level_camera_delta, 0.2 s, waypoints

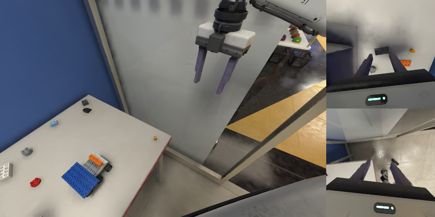R 153 259 354, 0 100 0, 71 0 -71, 76. L -694 510 -174, 0 100 0, -94 0 34, 61. Base. Head -15 47. Camera 567, 0 73 68, 100 0 0

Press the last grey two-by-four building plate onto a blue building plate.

R501500500 L497513499 B500500500 E501500
